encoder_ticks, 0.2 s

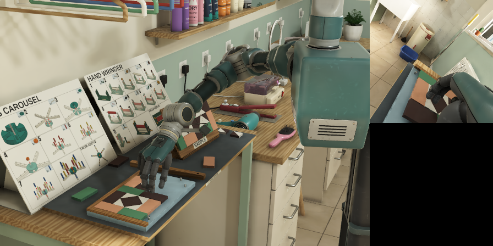R joints 67 58 -95 113 85 -22 -21, 463 -54 943, 10 23 -97, 38 89 25, 46, tips 15 14 124, 24 76 125, 7 76 126, -10 40 66, -21 39 59. Torso joints 787. Base. Camera 246 1249 1609, 10 -93 -34, -99 -11 1
2811,2710,967,3333,3012,1794,1815,46,15,14,124,24,76,125,7,76,126,-10,40,66,-21,39,59,787,0,0,2048

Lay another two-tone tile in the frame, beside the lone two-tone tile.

2831,2787,960,3369,3104,1776,1719,50,15,13,124,24,77,125,7,78,125,-10,40,65,-21,39,59,787,0,0,2048
